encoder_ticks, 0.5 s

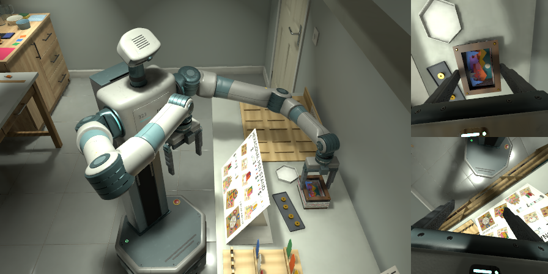R joints 113 22 -82 132 -64 88 -69, 359 -45 336, 0 0 -100, 0 100 0, 128. L joints 69 46 -67 75 74 -93 -18, 695 408 77, 0 0 -100, 70 72 0, 104. Torso joints 739. Base. Camera 1036 -586 1227, -54 52 -67, 71 71 -3
3330,2300,1110,3550,1323,3046,1260,128,2828,2567,1288,2900,2885,988,1840,104,739,0,0,2048

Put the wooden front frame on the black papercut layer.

3330,2300,1110,3551,1323,3046,1260,128,2820,2564,1287,2895,2880,998,1838,100,739,0,0,2048
